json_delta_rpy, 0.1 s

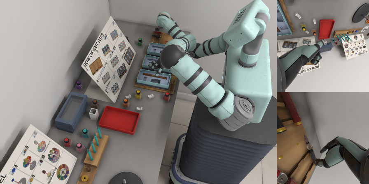R 386 -588 44, -54 0 -84, 0 -100 0, 13, tips 13 21 105, 13 57 105, 5 36 63. L 437 17 317, 65 71 26, -36 -1 93, 0, tips 54 -80 66, 19 -41 58, 4 -41 60. Base. Camera 273 790 1142, 16 -59 -79, -96 -27 0

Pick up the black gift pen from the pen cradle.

{"right": {"position": {"x": 1.3, "y": 0.3, "z": -3.9}}}
